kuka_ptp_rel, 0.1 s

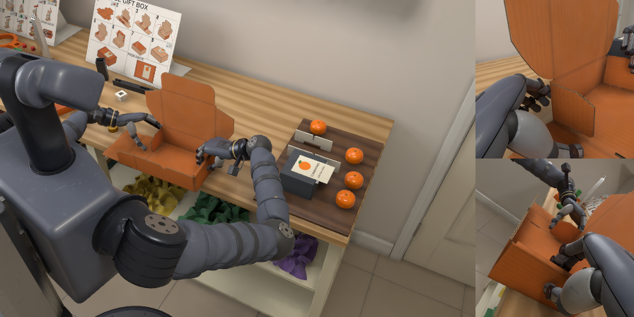R joints 55 18 -64 74 106 -61 -67, 509 65 851, -7 36 -93, -18 91 36, 10, tips 15 38 122, 23 62 124, 5 63 124, -11 43 56, -22 42 51. L joints 1 33 12 88 98 -65 -34, 500 305 826, 10 -71 -69, -89 25 -38, 74, tips 26 -6 125, 20 -98 125, 4 -92 125, -12 -89 122, -27 -90 109. Torso joints 673. Base. Camera -170 -604 1815, 56 45 -70, 64 -77 2

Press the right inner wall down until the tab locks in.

R: PTP_REL {A1 3.03, A2 -1.42, A3 -3.16, A4 0.41, A5 -4.21, A6 -1.31, A7 5.53}
R: GRIP(0.0)
R: SET_thumb({thumb_x -0.1, thumb_y 1.1, thumb_z -0.6})
R: SET_index({index_x 0.1, index_y 1.0, index_z 1.1})
R: SET_middle({middle_x 0.0, middle_y 0.9, middle_z 0.2})
L: GRIP(78.1)
